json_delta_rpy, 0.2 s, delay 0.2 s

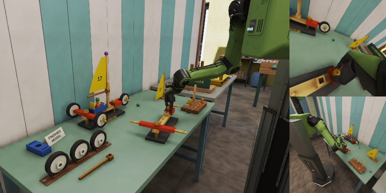R 284 -426 100, -3 2 -100, 24 -97 -2, 10, tips 13 30 125, 18 66 126, 7 45 70, -10 41 62. Base. Camera 514 595 493, -8 -95 -31, -100 7 3

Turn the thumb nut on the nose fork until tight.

{"arm": {"grip": 0.18, "thumb": {"thumb_x": 0.1, "thumb_y": -2.3, "thumb_z": -0.1}, "index": {"index_x": 2.1, "index_y": 4.0, "index_z": 0.2}}}
